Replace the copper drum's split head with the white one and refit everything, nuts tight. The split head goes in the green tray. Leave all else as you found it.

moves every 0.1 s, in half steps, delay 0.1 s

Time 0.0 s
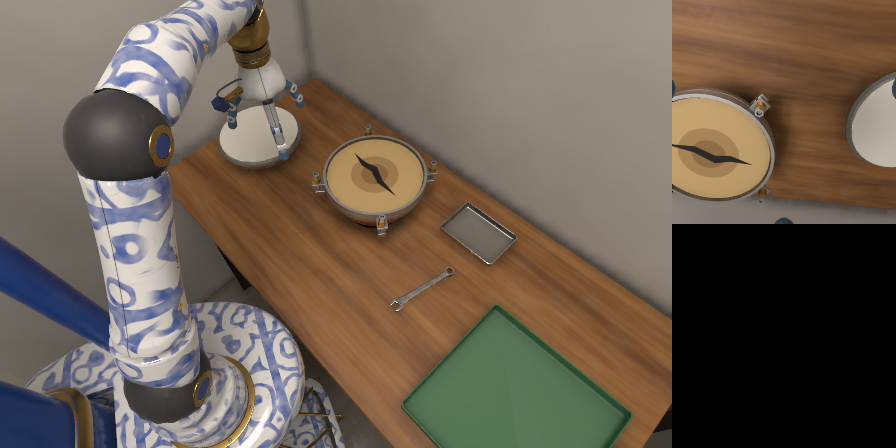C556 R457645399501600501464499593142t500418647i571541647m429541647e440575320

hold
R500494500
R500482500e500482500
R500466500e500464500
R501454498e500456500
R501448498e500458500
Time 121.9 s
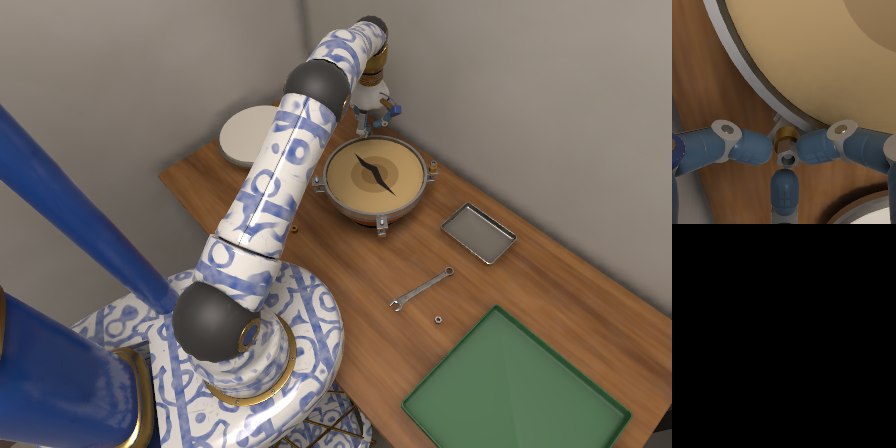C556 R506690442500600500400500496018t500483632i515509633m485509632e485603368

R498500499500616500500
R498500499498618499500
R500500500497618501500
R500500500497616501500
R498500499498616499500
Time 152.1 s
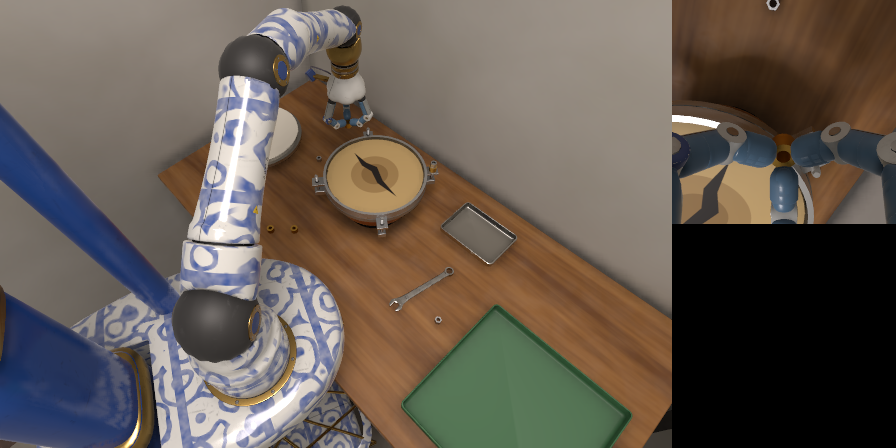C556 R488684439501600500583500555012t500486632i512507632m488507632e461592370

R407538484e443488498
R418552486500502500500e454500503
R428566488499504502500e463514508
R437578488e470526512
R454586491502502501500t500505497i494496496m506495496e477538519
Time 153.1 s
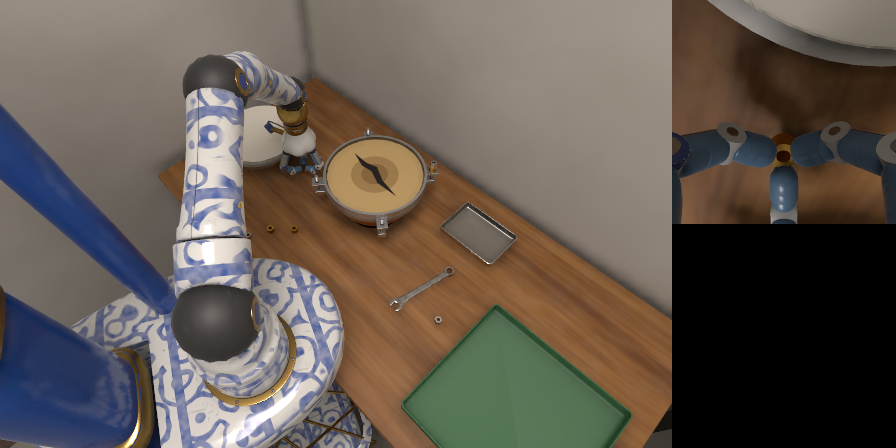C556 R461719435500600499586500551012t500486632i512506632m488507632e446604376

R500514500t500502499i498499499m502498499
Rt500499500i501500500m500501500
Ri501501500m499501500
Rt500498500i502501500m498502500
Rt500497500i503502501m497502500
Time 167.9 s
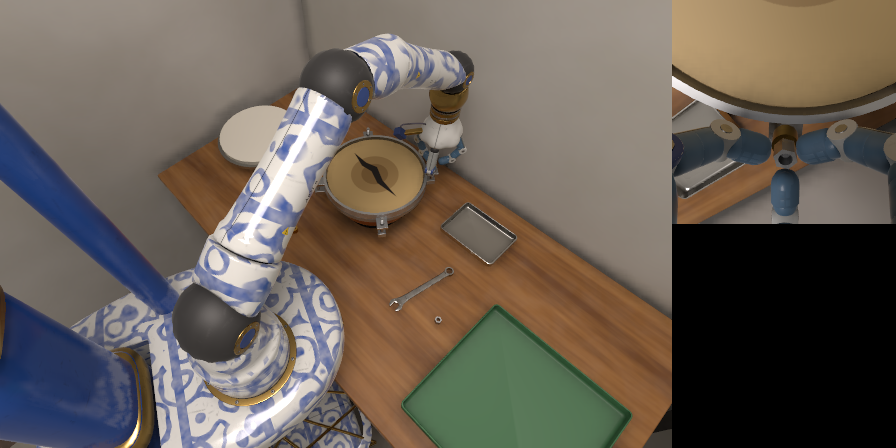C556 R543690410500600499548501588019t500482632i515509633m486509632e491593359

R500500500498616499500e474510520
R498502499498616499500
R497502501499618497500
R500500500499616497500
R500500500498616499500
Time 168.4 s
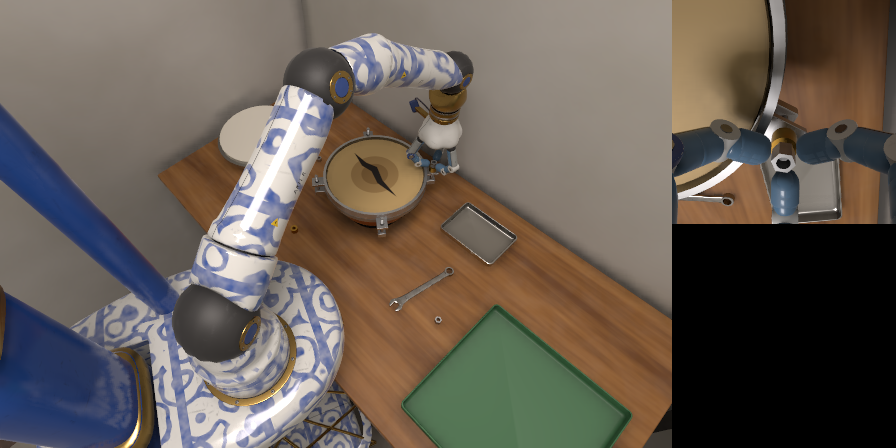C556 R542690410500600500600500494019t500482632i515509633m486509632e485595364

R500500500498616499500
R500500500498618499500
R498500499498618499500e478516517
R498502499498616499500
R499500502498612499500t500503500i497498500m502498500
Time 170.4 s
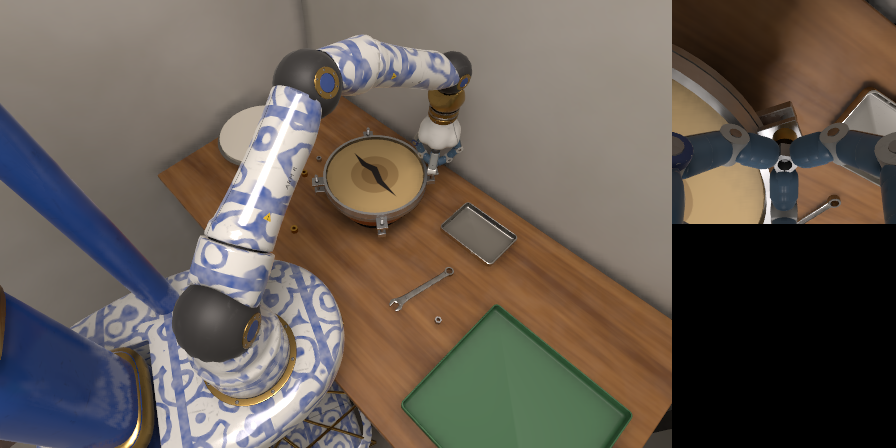C556 R542690410500600499584499446009t500488632i511507632m489506632e483596365

R500498500502384501500
R501496498502384501500
R500496500502382501500e518490485
R500496500502382501500
R503496499502382501500
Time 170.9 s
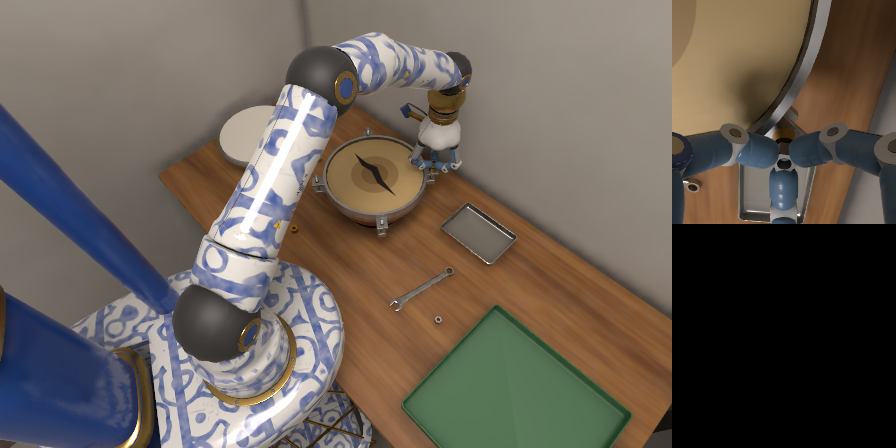C556 R542690410501600500585499552009t500488632i511506632m489506632e489593360

R503496499502382501500
R501496498502382501500
R501496498500384500500
R501496498500384500500
R501496498502384501500
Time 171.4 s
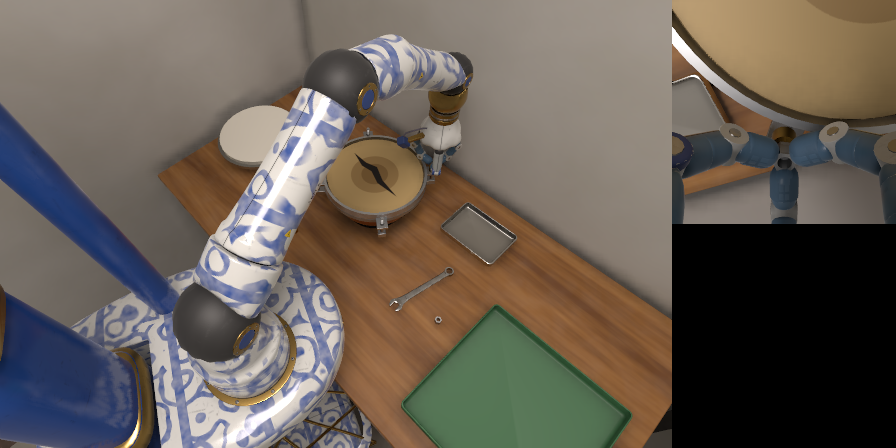C556 R542690410501600500501500600009t500487632i512506633m490506632e494592356

R501496498502382501500e518500485
R501494498500382500500t500504497m505496495
R502494497500382500500
R502496497502388501500t500503498i495497497m504497497
R502496497502402501500t500501500i499499499m502499499
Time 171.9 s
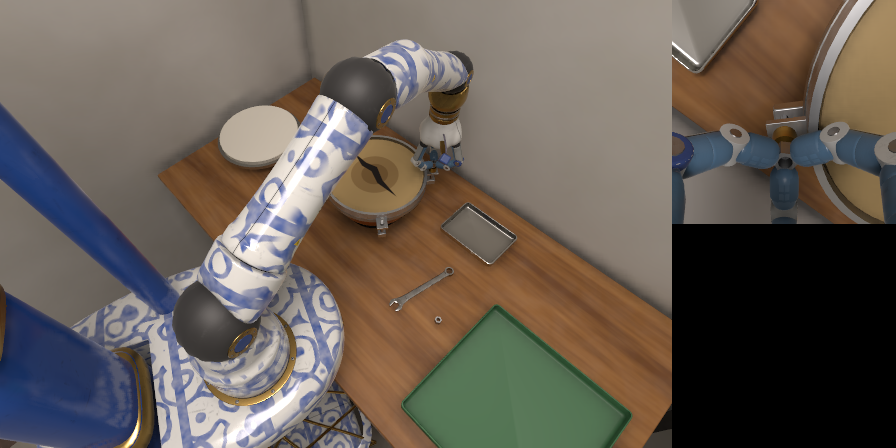C556 R542690410500600500410500544009t500488632i512507633m489506632e500592352

R502496497502424501500t500499501i501500500m501500500
R501496498502458501500t500498500i502500499m500500499
R501498498500486500500t500497500m500500499
Rt500496500i502501500m499501499
Ri503501500m499501498
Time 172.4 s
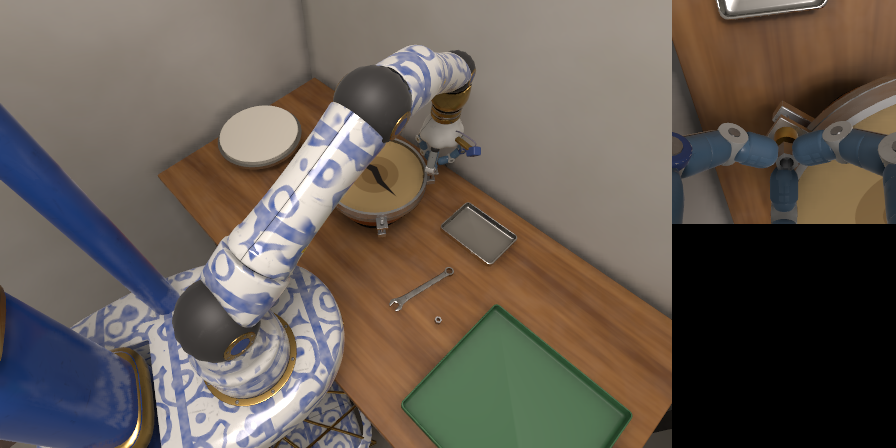C556 R543690410500600500401500488013t500486632i513507633m486508634e503592349

Ri502501500
hold
R498500499500532500500
R498500499500580500500
R499500502500608500500
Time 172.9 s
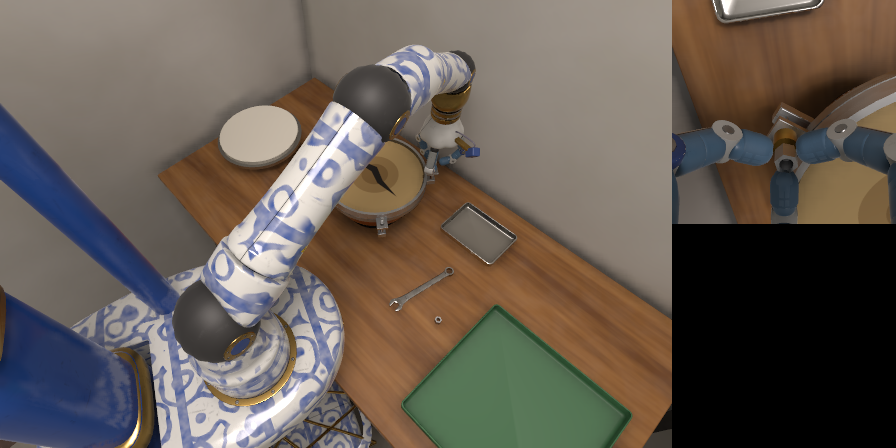C556 R543690409500600500400500507018t500484632i515508633m485509632e502592350

R499500502497616501500
R499500502497618501500t500499500
R497500501498618499500m500500501e472498523
R498500499498616499500
R500500500498616499500
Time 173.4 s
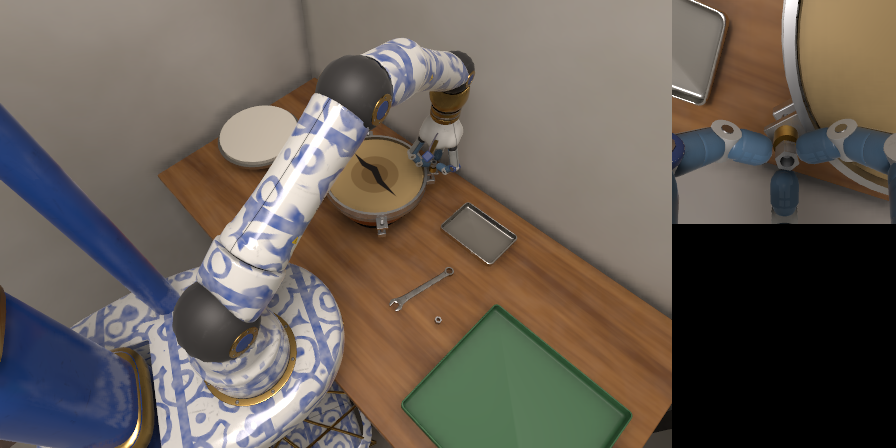C556 R542690410500600500462500592018t500483632i515508633m485509632e495592355

R500500500498618499500
R500500500500616500500
R498500499500616500500
R498502499497618501500e475510522
R499502502497616501500
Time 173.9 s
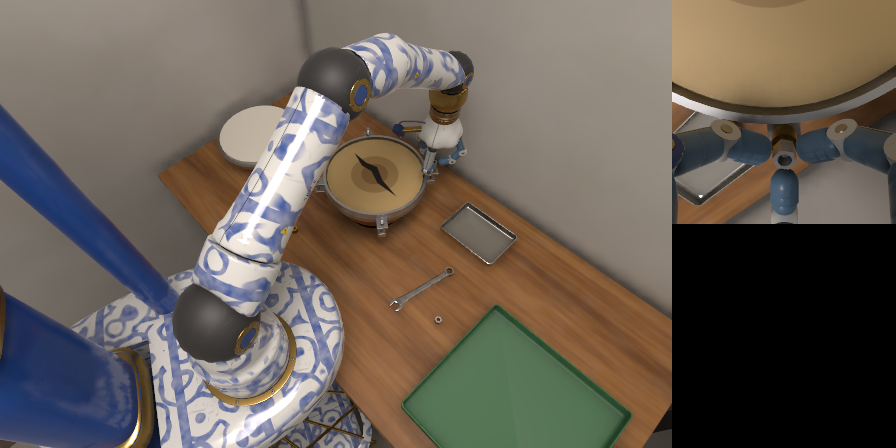C556 R542690409500600500567500575019t500483632i515508633m485509633e489593360

R499500502498618499500
R500500500498616499500
R500500500498616499500
R500500500498616499500
R498500499498616499500
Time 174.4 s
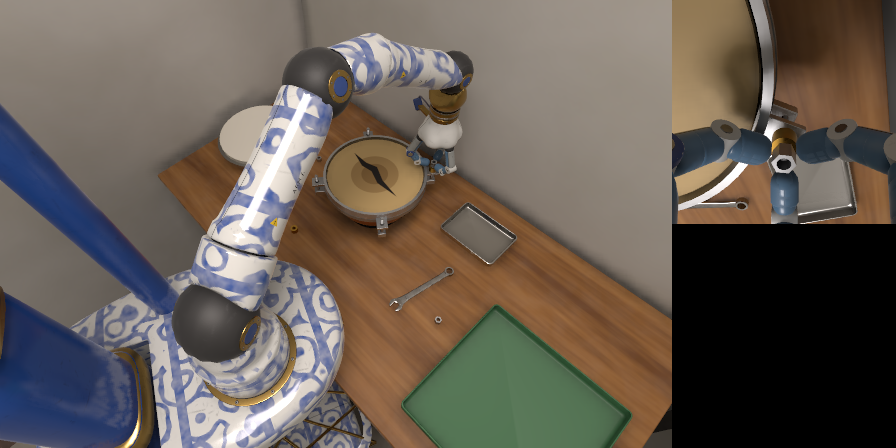C556 R542690410500600500596500472019t500483632i515508633m485509633e484596365

R500500500498618499500e474516520
R500500500498618499500
R499500502498618499500
R500500500498616499500i499500500m501499500
R498500499497606498500t500505501i495498500m504497500
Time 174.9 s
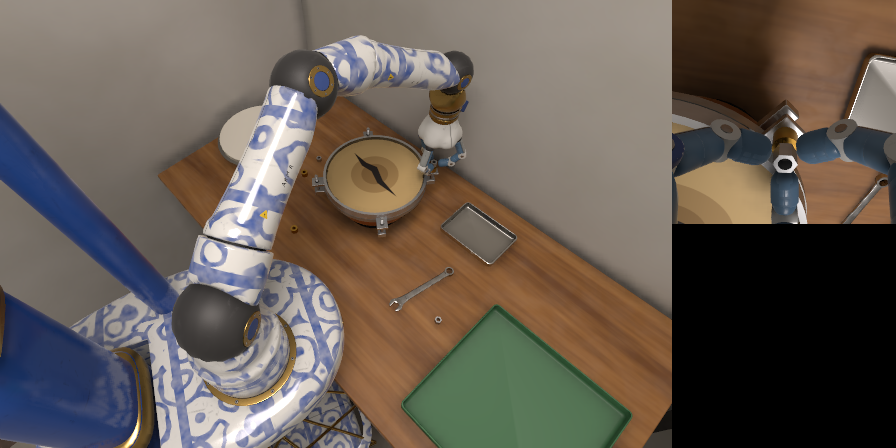C556 R542690410499600500527500404019t500483632i515508633m485509633e480599368

R498502499498590499500m504497500
R500500500498558499500t500505500i495497500m505497500
R500500500498524499500t500500499i500500499m502499499
Rt500502498i497498497m503498497
Rt500504497i494497495m505497495
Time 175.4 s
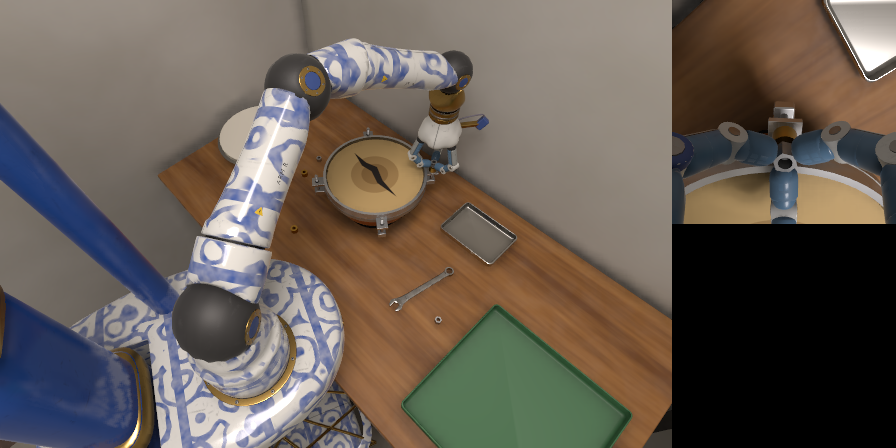C556 R543690410500600500460500408011t500486633i513507634m489506634e477602371

Rm504497497
R500498500502468501500
R500498500502420501500i495497497
R500498500502392501500m505498497e509488489
R500496500502382501500i494496496m506497496
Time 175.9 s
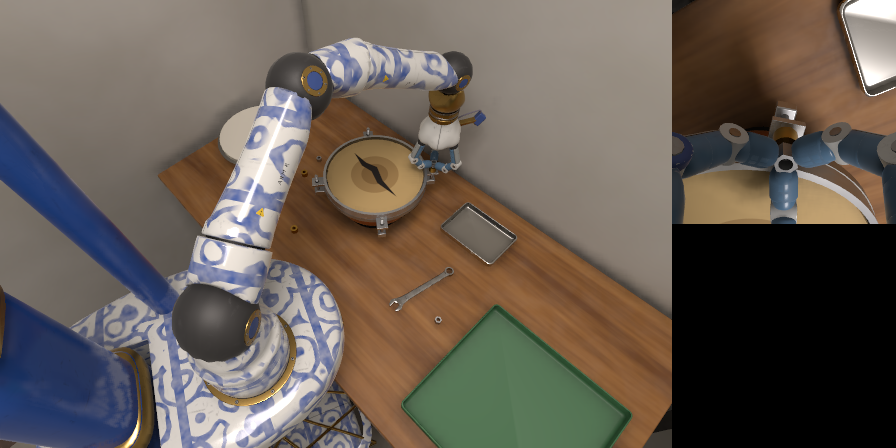C556 R542690410500600500487500401010t500487632i512507632m489506632e479601370

R500496500502382501500t500504498
R501496498502384501500t500504497i493495495
R501496498502382501500m507496495
R500496500502382501500
R500496500502384501500i493496496
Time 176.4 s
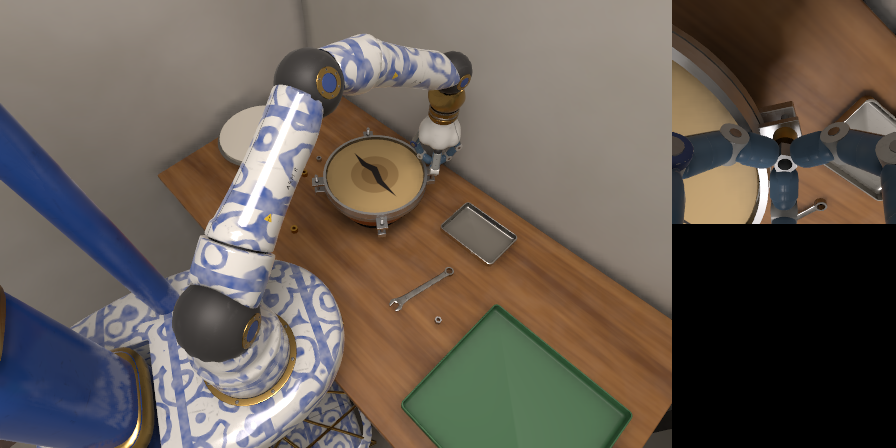C556 R542690410500600500584500446009t500488632i512506632m489506632e483596365

R500496500502382501500e517490487
R500496500502382501500
R500496500502382501500
R500496500502382501500
R500494500502382501500
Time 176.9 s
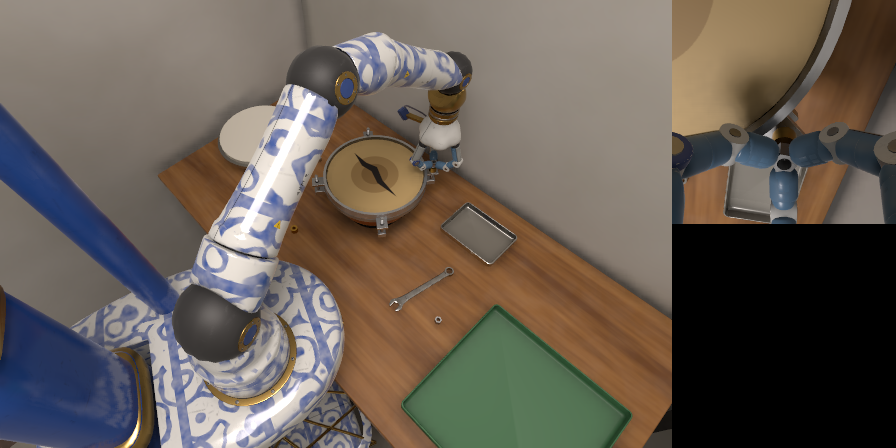C556 R542690410500600500579500561009t500487632i511506632m489506632e489593360

R501494498502382501500
R501496498502384501500
R501496498502382501500
R501494498502382501500e518498485
R501494498500382500500
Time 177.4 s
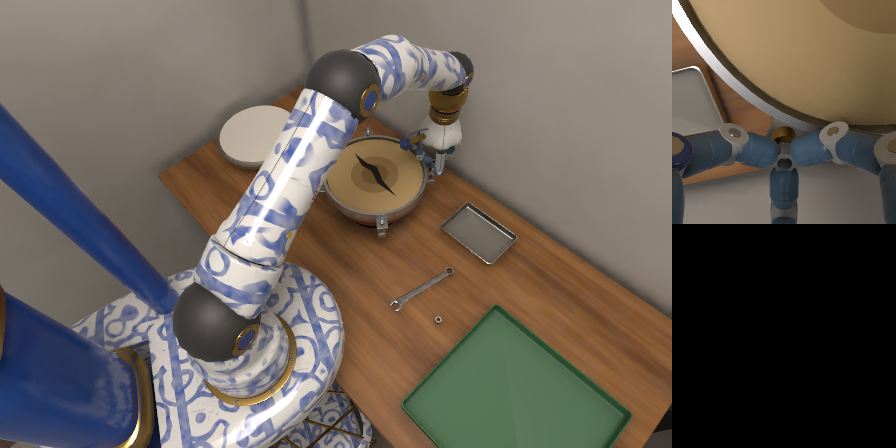C556 R542690410500600500490500600009t500487632i512506633m490506632e495592356

R501494498501382498500
R501494498502384501500
R502494497502382501500t500504498i493497495m506496496
R502496497503394499500t500502499i497498498m503498498
R502494497503412499500t500499500i500499500m500500499
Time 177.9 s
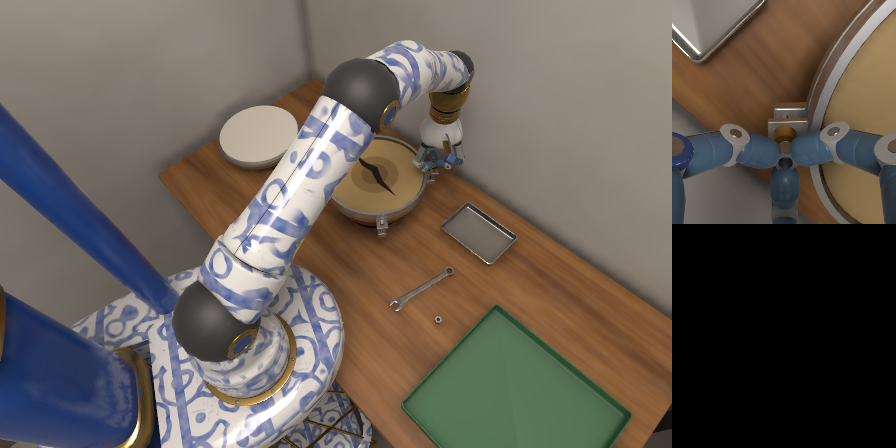C556 R542690410500600500403500524009t500488632i511507633m489507633e501592350

R502496497500442500500t500498500i501500500m500500499
R501498498500476500500t500497500i502500500m500500499
Rt500497500i502501499m500500498
Rt500497500i503501499m499501498
hold
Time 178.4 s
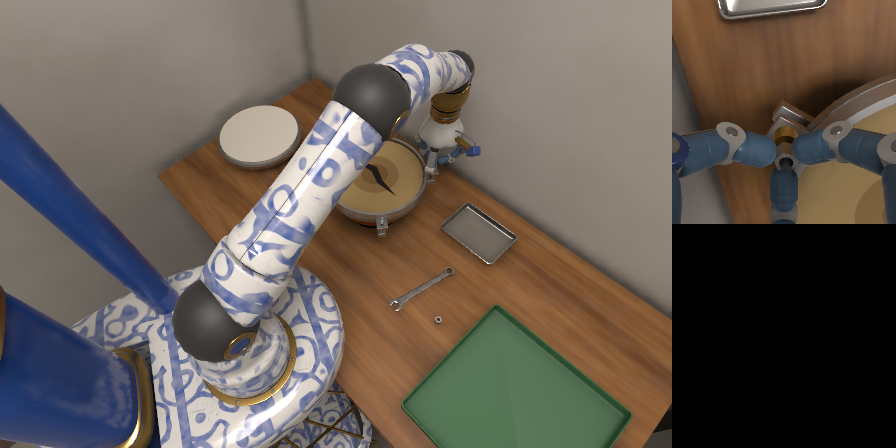C556 R543689409500600500401501488015t500485632i514508633m486508633e503592348

R498500499499532502500
R498500499499578502500
R499500502498608499500
R499500502498616499500
R500500500497618501500e473500521
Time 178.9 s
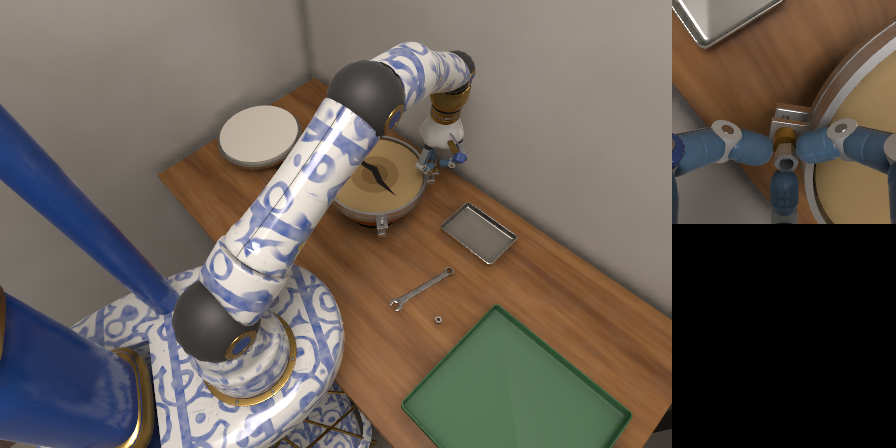C556 R542690409500600500407500537018t500483632i516508633m486509632e501592351

R500500500497616501500m499500501
R499500502498616499500
R500500500498616499500t500499501
R500500500498616499500
R500500500498616499500
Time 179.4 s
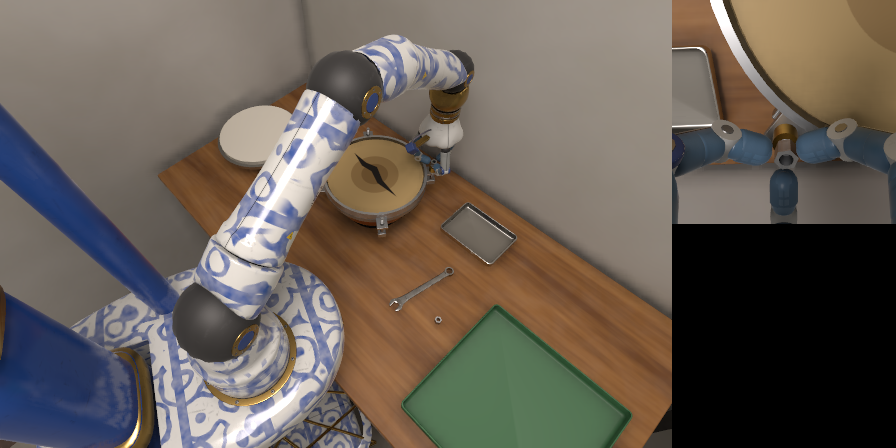C556 R543689410500600500493500600018t500483632i516508633m485508633e494592356

R499500502500616500500
R500500500500616500500
R500500500497616501500e475512522
R498500499497616501500
R499500502498616499500
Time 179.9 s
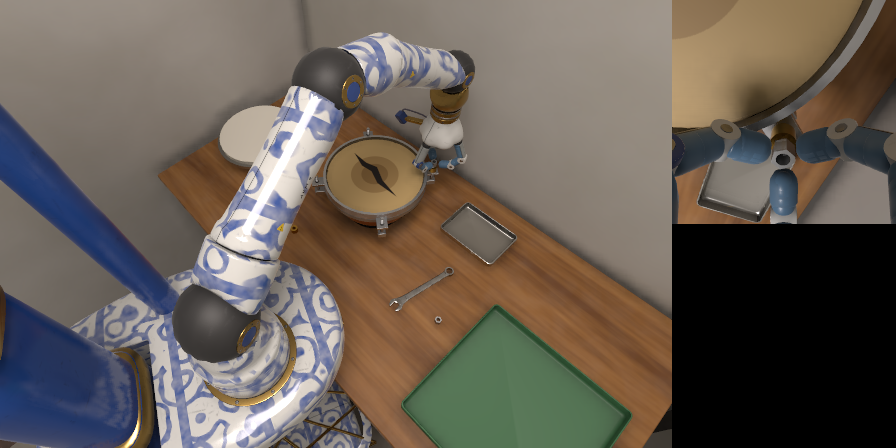C556 R543689410499600500587501550019t500482633i516508633m485508633e488594361

R500502500498616499500
R500500500498616499500
R500500500498614499500t500501500i499500500m501500500
R500500500498596499500t500505500i495498500m504498500
R500500500498568499500
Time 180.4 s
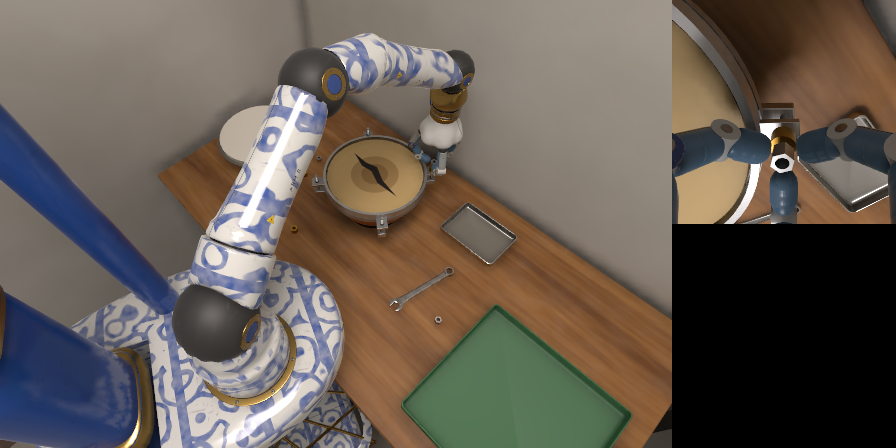C556 R543690410499600500578501437018t500483633i515508633m485509633e483597366

R500500500498540499500t500505500i495498500m505497500
R500500500t500500499i495497500m500500499
Rt500501499i499499499m502498498
Rt500503497i496498496m505497496
Rt500504498i495497496m507496496
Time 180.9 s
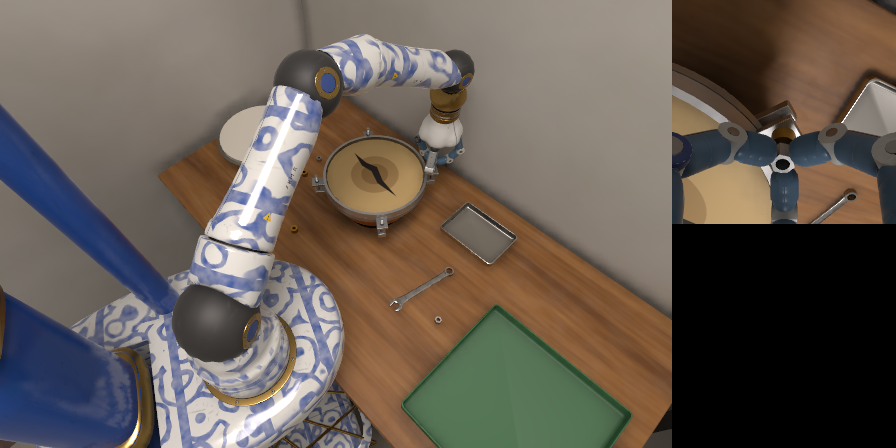C556 R543689410500600500560500420011t500486633i511506634m487508633e482598367

R500500500500470500500t500504498
R500498500502424501500i496497497e505492491
R500498500502396501500
R500498500502388501500t500504498i495497496m506496496
R501496498502388501500t500505497i494497495m507496495
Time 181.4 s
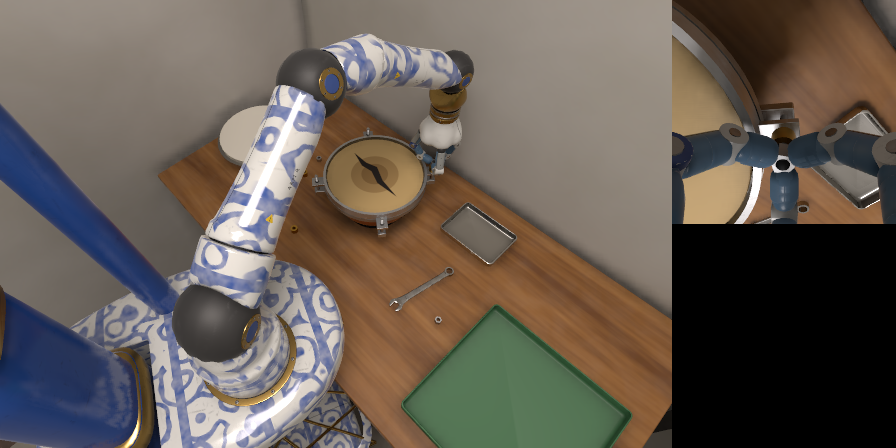C556 R543690410500600500590500457009t500487632i510506632m488507632e484597365

R501496498502388501500i493497495
R501496498502388501500
R501496498502388501500
R501496498502388501500m506496496
R501496498502388501500
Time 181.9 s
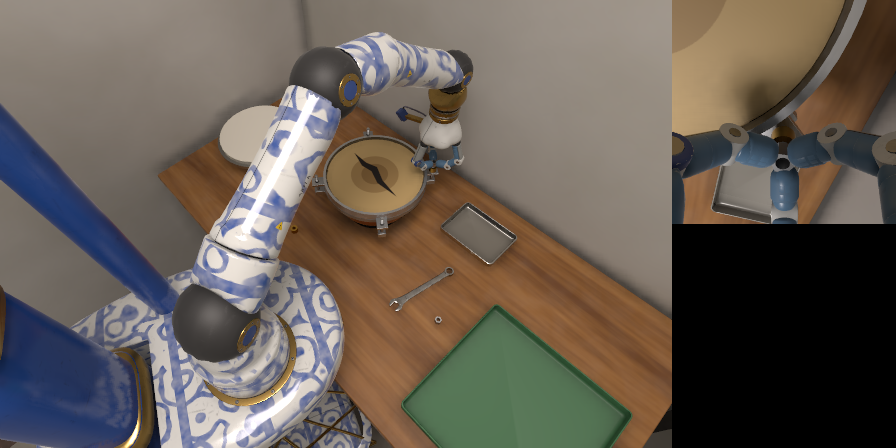C556 R542690410500600500581500559009t500487633i510505632m489507632e489593360

R503496499502388501500e515494486
R503496499502388501500
R504494498502388501500
R504494498502388501500
R501496498502388501500
